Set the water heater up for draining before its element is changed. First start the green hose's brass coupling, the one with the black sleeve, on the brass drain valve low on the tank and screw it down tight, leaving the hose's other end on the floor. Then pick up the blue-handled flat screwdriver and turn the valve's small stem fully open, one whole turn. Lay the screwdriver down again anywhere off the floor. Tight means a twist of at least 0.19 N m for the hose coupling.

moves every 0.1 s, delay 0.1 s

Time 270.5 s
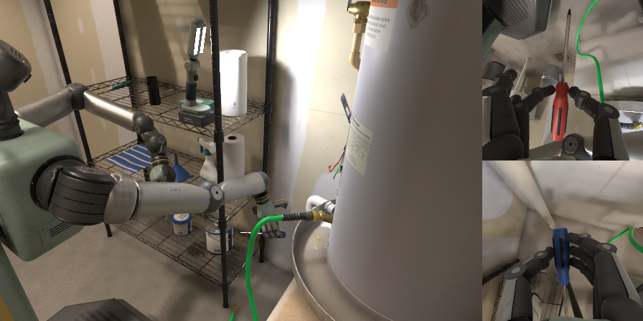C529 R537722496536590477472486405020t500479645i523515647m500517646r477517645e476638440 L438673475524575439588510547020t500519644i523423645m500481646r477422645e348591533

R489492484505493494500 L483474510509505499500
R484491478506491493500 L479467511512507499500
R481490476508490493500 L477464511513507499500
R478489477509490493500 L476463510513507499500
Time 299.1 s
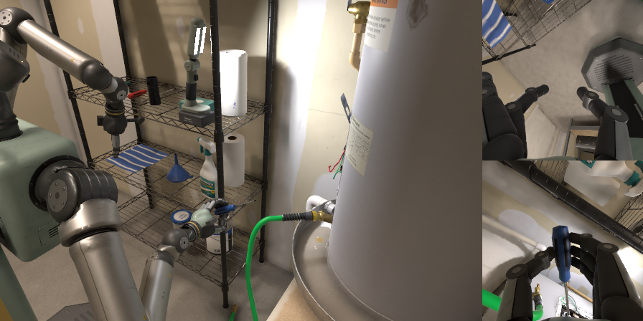C529 R486673468553517583459419543018t500481644i523517646m500517646r477517647e455658332 L390627499474595518536527411045t500533645i523397629m500470646r477399631e340527495

R501498501
R512493512500500502500
R525488524499499505500
R534484528498500507500
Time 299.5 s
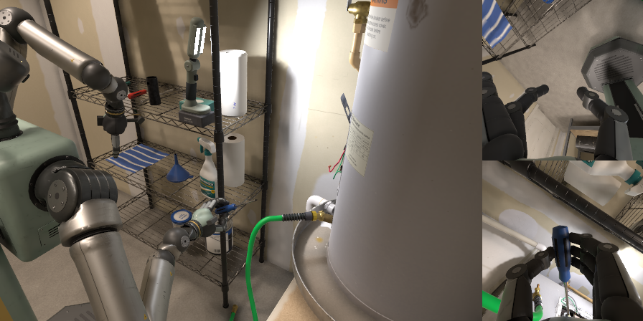C529 R488672470553518583460419543018t500481644i523517646m500517646r477517647e456658334 L390627499474595518536527411045t500533645i523397629m500470646r477399631e340527495

R537484526498502509500
R539483523498505511500
R539483519499508511500
R540482516499510511500
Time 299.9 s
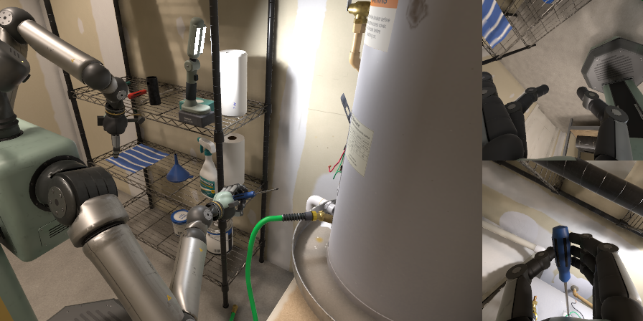C529 R504666481552527581473415546018t500481644i523517646m500517646r477517647e472655345 L390628499474595518536527411045t500533645i523397629m500470646r477399631e340527495

R539482515499512512500
R539481514500514512500
R536482514500514511500
R536481516500515510500
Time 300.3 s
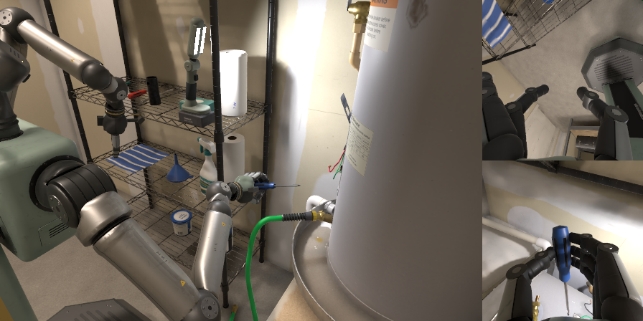C529 R522659488560537571496413549018t500481644i523517646m500517646r477517647e480655358 L390627499474595518536527411045t500533645i523397629m500470646r477399631e339527495

R535482518499516509500i500482492
R535482523499516508500
R534482526499516507500
R533484529499516506500
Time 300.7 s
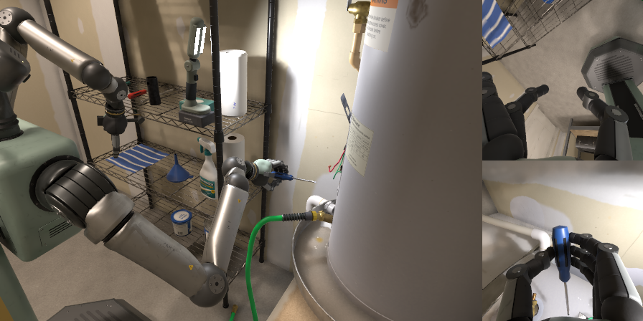C529 R539652495569546555520414547018t500481644i523516646m500517646r477517647e482660383 L390627499474595518536527411045t500533645i523397629m500470646r477399631e339527495

R532487531500516504500
R532493532500517503500
R531501529501517502500
R528511523503518502500
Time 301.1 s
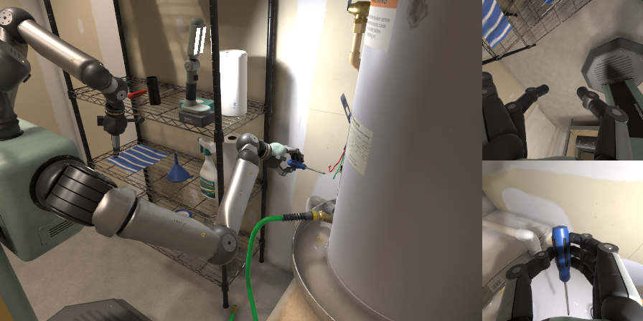C529 R554647508577553537537417541018t500481644i523516646m500517646r477517647e488649405 L390627499474595518536527411045t500533645i523397629m500470646r477399631e339527495

R524520512504518502500
R519528501505517502500
R516532493506517502500
R511533487506515503500
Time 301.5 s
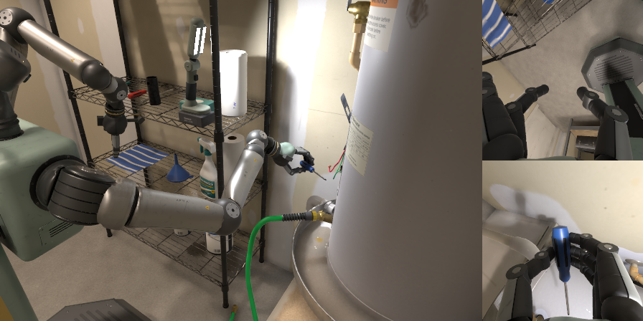C529 R565655514582554518550417525018t500481644i523516646m500517646r477517647e490639419 L390627499474595518536527411045t500533645i523397629m500470646r477399631e339527495

R508530485505513503500
R505525485504510502500
R502518486503507500500
R500510487502503498500
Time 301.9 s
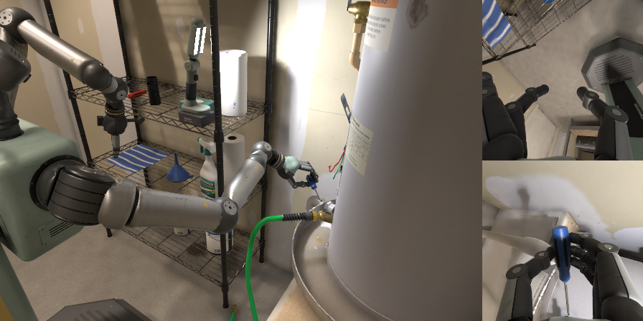C529 R569668509582557506556418508018t500481644i523516646m500517646r477517647e487641421 L390627499474595518536527411045t500533645i523397629m500470646r477399631e339527495

R499504489501500496500
R499501492500500496500
hold
hold
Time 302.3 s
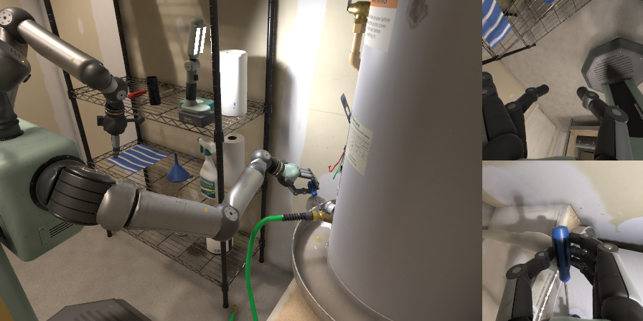C529 R569672504584553505553415505018t500481644i523516646m500517646r477517647e489642416 L390627499474595518536527411045t500533645i523397629m500470646r477399631e339527495

R498498500
hold
R498498497
R498498495
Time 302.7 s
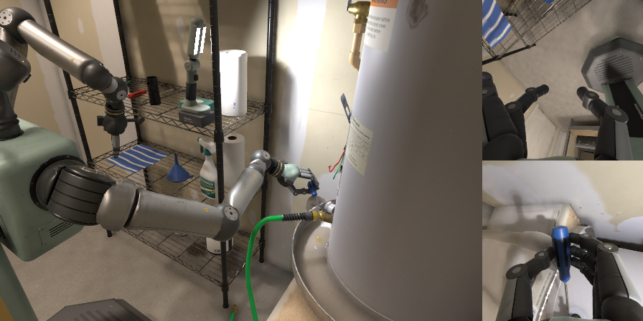C529 R569672504585553505553415505018t500481644i523516646m500517646r477517647e489642416 L390627499474595518536527411045t500533645i523397629m500470646r477399631e339527495

R497497494499499500500t500526488m500482492
R497497494
hold
R499498498
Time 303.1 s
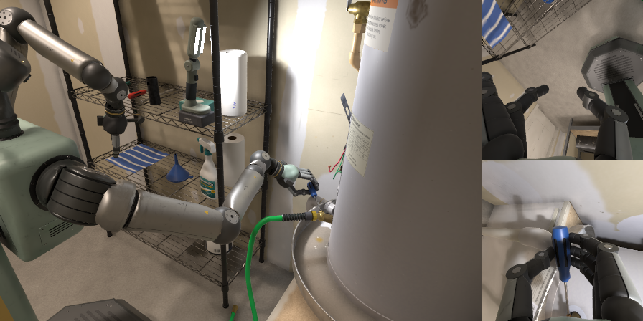C529 R569671502585553505553415506018t500481644i523516646m500517646r477517646e489643413 L390627499474595518536527411045t500533645i523397629m500470646r477399631e339527495

R499498498
hold
R499498498
hold
hold
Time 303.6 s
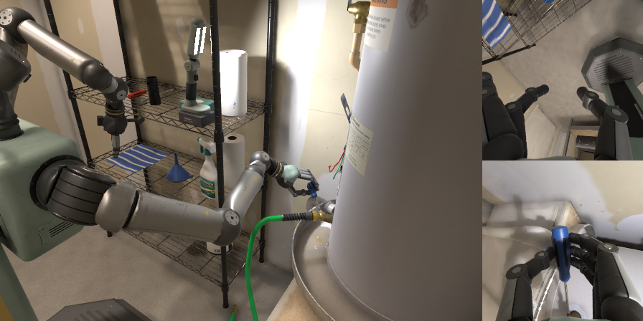C529 R569671501584553505553415506018t500481644i523516646m500517646r477517646e489643413 L390627499474595518536527411045t500533645i523397629m500470646r477399631e339527495

hold
R498499498500499493500
R497499499501498486500
R497499499501498482500
R497499498501498481500
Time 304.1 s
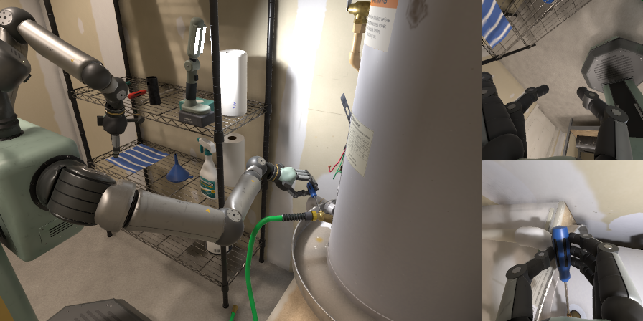C529 R568671501591542507541409507018t500481644i523516646m500517646r477517647e491642411 L390627499474595518536527411045t500533645i523397629m500470646r477399631e339527495

R497500498501498482500
R498500498501498483500
R499499499500499488500
R499498499
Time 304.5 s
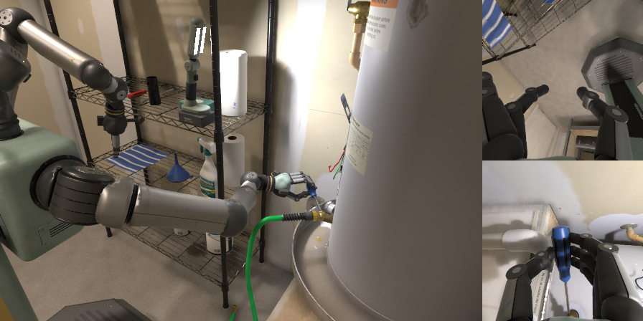C529 R568671501598517510517402507018t500481644i523516646m500517646r477517647e494635412 L390628499474595518536527411045t500533645i523397629m500470646r477399631e339527495

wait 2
R499498498
R499498496
R499498494
R499498493
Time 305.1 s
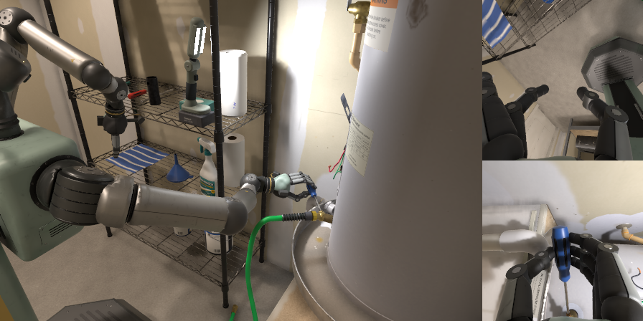C529 R568671501598515511515401507018t500481644i523516646m500517646r477517646e494635413 L390628499474595518536527411045t500533645i523397629m500470646r477399631e339527495

R500498492
R501498492
R501498492500501501500
R502498490499502507500
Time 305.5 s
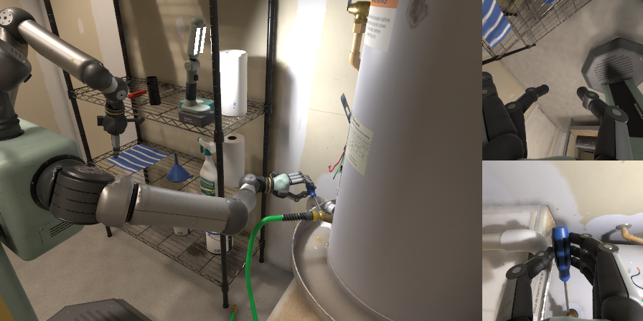C529 R567671501598515511515401507018t500481644i523516646m500517646r477517646e494634413 L390628499474595518536527411045t500533645i523397629m500470646r477399631e339527495

R503498490499503514500
R504497490499504517500t500529485i500485494m500484494
R504497490498504517500
R504497490498503512500
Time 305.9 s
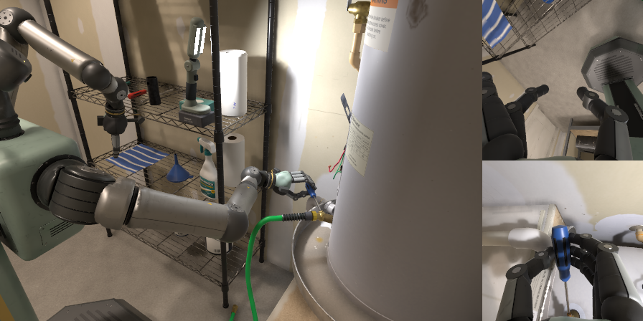C529 R567671501594532510531405507018t500481644i523516646m500517646r477517647e494638409 L390628499474595518536527411045t500533645i523397629m500470646r477399631e339527495

hold
R503499489
hold
R503498490500503501500
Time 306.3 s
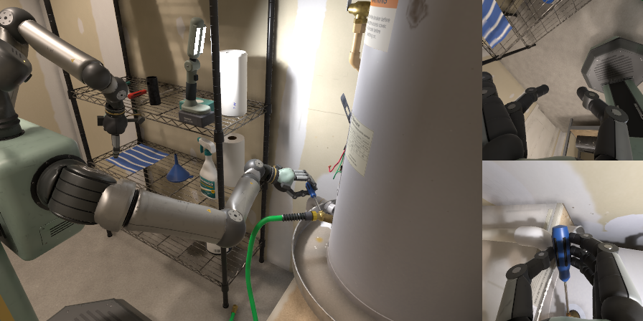C529 R567671501591541509541409508018t500481644i523516646m500517646r477517646e492641408 L390628499474595518536527411045t500533645i523397629m500470646r477399631e339527495

R504498491499504507500
R506497490499504515500
R506498490499505519500
R506499489498505520500
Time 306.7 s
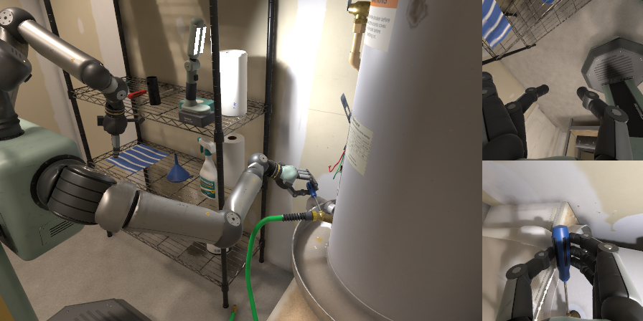C529 R568671501585553507553415507018t500481644i523516646m500517646r477517646e490643410 L390628499474595518536527411045t500533645i523397629m500470646r477399631e339527495

R505499489498504520500
R504499490499504519500
R503500490499503513500
R502500490499502506500
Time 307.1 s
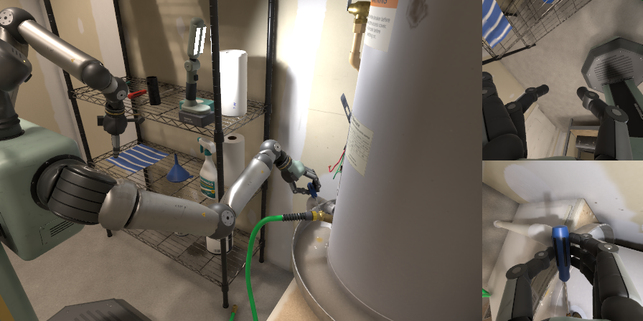C529 R569671501568573503573432505018t500481644i523516646m500517646r477517646e485645420 L390628499474595518536527411045t500533645i523397629m500470646r477399631e339527495

hold
hold
R501499490499501502500
R502499490499502509500
R502499490499503516500
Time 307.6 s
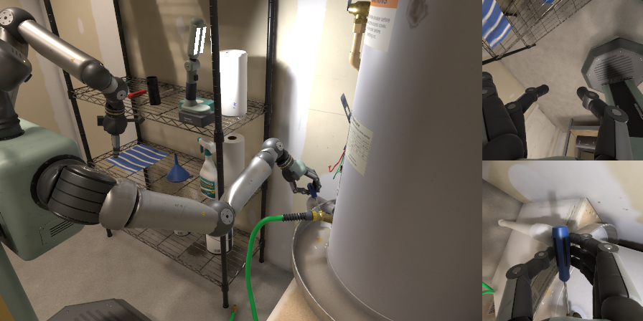C529 R569672501566575503575434505018t500481644i523516646m500517646r477517646e485644422 L390628499474595518536527411045t500533645i523397629m500470646r477399631e339527495

R502499490499503520500
R501499490499502521500
R501499491499502521500
R501499491499502520500
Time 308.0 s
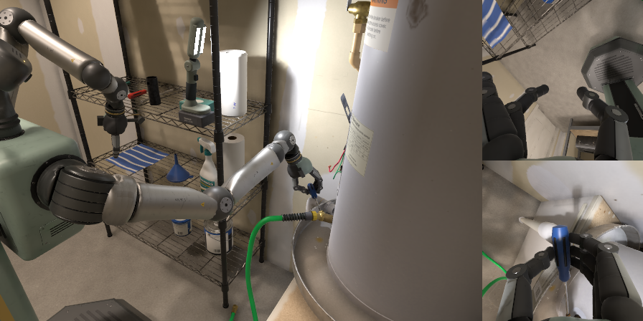C529 R569672501547588501588453504018t500481644i523516646m500517646r477517646e484636432 L390628499474595518536527411045t500533645i523397629m500470646r477399631e339527495

R499499491499502514500
hold
hold
hold
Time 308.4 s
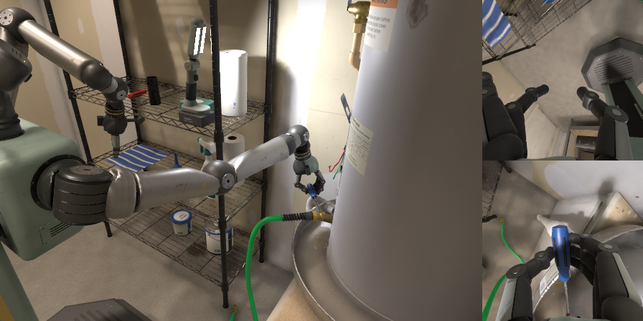C529 R569672501530595500595470502018t500481644i523516646m500517646r477517646e485621439 L390628499474595518536527411045t500533645i523397629m500470646r477399631e339527495

hold
R499500492500500496500
R498500494500499488500
R497501495500499483500
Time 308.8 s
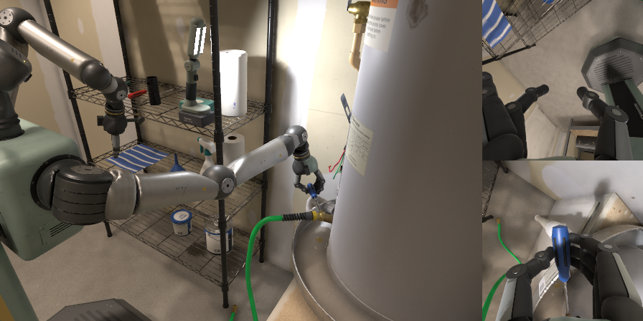C529 R569672501535594500594465503018t500481644i523516646m500517646r477517646e485624437 L390628499474595518536527411045t500533645i523397629m500470646r477399631e339527495

R497501496500499482500
R497501497500498482500
R497500497500498482500
R497500498500498482500
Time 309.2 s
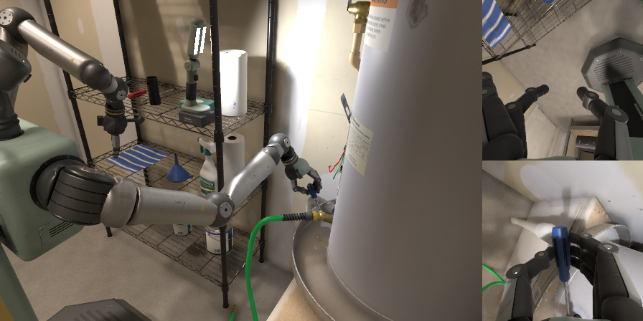C529 R569672501559580502580441505018t500481644i523516646m500517646r477517646e484641428 L390627499474595518536527411045t500533645i523397629m500470646r477399631e339527495

R497501499500498481500
R497500499501498481500
R497500499501498481500
R497500499501498481500
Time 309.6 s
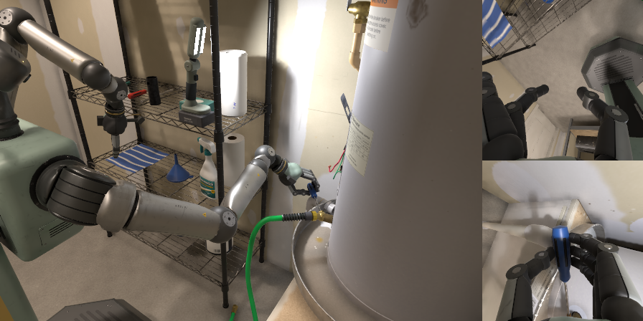C529 R569672501579561504560420507018t500481644i523516646m500517646r477517646e487645417 L390627499474595518536527411045t500533645i523397629m500470646r477399631e339527495

R497500500501498482500
R497500499501497481500
R496500499501497481500
R496500498501498482500
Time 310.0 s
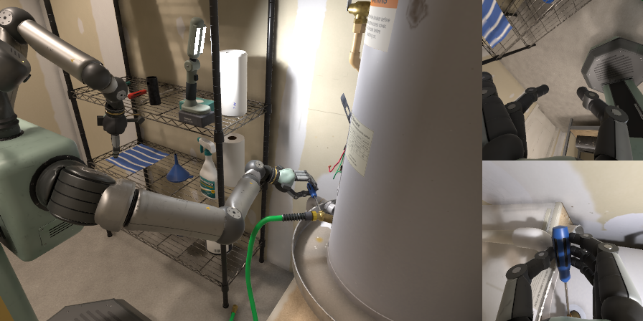C529 R568672501593536508535407507018t500481644i523516646m500517646r477517646e492640411 L390627499474595518536527411045t500533645i523397629m500470646r477399631e339527495

R497500498501498482500
R498500498500498486500
R498499499
hold
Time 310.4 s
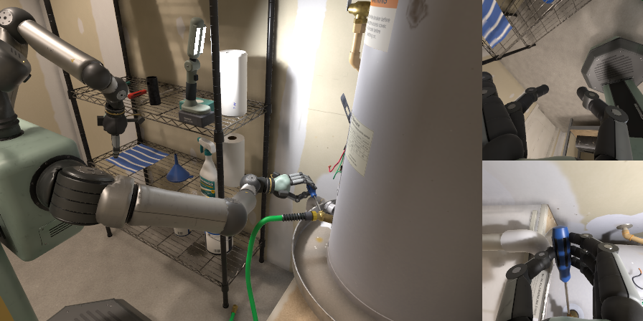C529 R568672501598515511514401507018t500481644i523516646m500517646r477518646e493636414 L390628499474595518536527411045t500533645i523397629m500470646r477399631e339527495

hold
hold
R499499497
R499499494
R499498493500501505500
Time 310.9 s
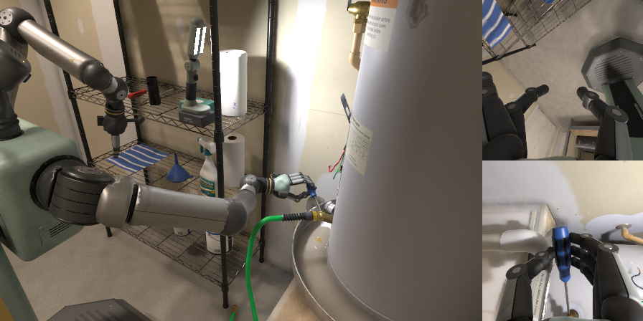C529 R567671501598515511514401507018t500481644i523516646m500517646r477518646e493635414 L390628499474595518536527411045t500533645i523397629m500470646r477399631e339527495

R501498493499503513500
R502497492499503517500
R503497492499503519500
R504496490499504519500
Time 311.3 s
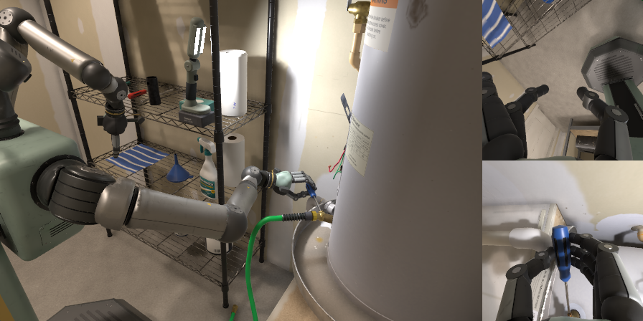C529 R567672501594533509532406507018t500481644i523516646m500517646r477518646e494638410 L390628499474595518536527411045t500533645i523397629m500470646r477399631e339527495

R504497490499504519500
R504497490498504519500
R504498489498504519500
R503498489499503520500
